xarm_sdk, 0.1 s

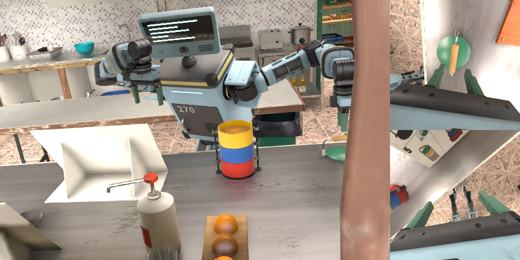R 431 -2 254, 0 0 -100, 0 -100 0, 110. L 178 685 124, 0 0 -100, 93 38 0, 47. Base. Camera 1458 906 659, -76 -52 -38, -52 85 -11
right.set_servo_cartesian([431.5, -1.6, 253.8, 179.9, 0.0, 0.0])
right.set_gripper_position(850)
left.set_servo_cartesian([177.6, 684.6, 124.0, 179.9, -0.2, 112.3])
left.set_gripper_position(360)
base.move(0.0, 0.0, 0.0)

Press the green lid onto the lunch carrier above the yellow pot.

right.set_servo_cartesian([431.9, -1.8, 253.5, 179.9, 0.0, 0.0])
left.set_servo_cartesian([170.8, 691.0, 111.0, 180.1, 0.3, 117.3])
base.move(0.1, 0.0, 0.0)
